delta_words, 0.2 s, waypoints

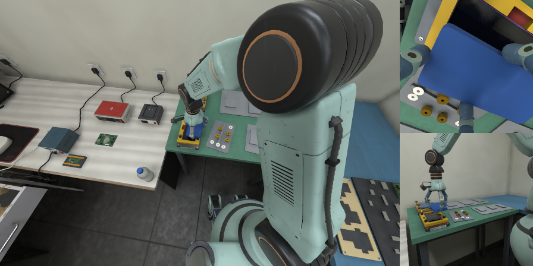R -27 587 354, 1 100 0, 15 0 99, 81, tips 0 -48 146, 43 24 147, -42 24 147. Base. Camera 1503, 0 87 49, 100 0 0

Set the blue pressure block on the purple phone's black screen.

R left 28 down 10 away 5 tipaway 0 close 15t500513498i483491497m518492497 B500500500
